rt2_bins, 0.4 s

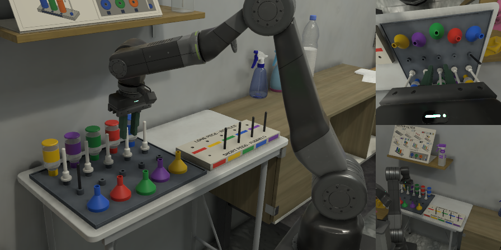R 610 101 160, 13 -3 -99, 19 98 0, 26. Base. Camera -124 902 641, 51 -76 -39, -82 -57 2

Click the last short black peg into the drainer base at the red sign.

0 158 198 112 127 129 130 196 128 128 128
